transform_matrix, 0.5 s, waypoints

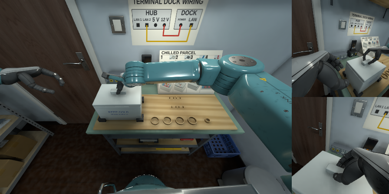R 520 118 181, 1 49 -87, 100 -4 -1, 21, tips 15 29 124, 22 65 125, 5 65 125. L 475 359 255, -13 -69 -71, -98 19 0, 39, tips 15 -20 124, 21 -74 125, 4 -74 125. Base. Head -3 47. Camera 143 -4 524, 68 -4 -73, -5 -100 0
right matrix: 0.041 0.999 0.015 0.520 0.872 -0.043 0.488 0.118 0.488 -0.007 -0.873 0.181; gripper: 0.021; thumb: 0.015 0.029 0.124; index: 0.022 0.065 0.125; middle: 0.005 0.065 0.125
left matrix: -0.135 -0.982 -0.129 0.475 -0.696 0.187 -0.693 0.359 0.705 -0.004 -0.709 0.255; gripper: 0.039; thumb: 0.015 -0.020 0.124; index: 0.021 -0.074 0.125; middle: 0.004 -0.074 0.125
base: 0.000 0.000 0.000
head: -0.052 0.820

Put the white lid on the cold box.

right matrix: 0.042 0.999 0.013 0.520 0.873 -0.043 0.486 0.118 0.486 -0.008 -0.874 0.190; gripper: 0.024; thumb: 0.015 0.027 0.124; index: 0.022 0.067 0.125; middle: 0.005 0.068 0.125
left matrix: -0.135 -0.982 -0.129 0.476 -0.696 0.187 -0.694 0.358 0.706 -0.004 -0.709 0.255
head: -0.053 0.820
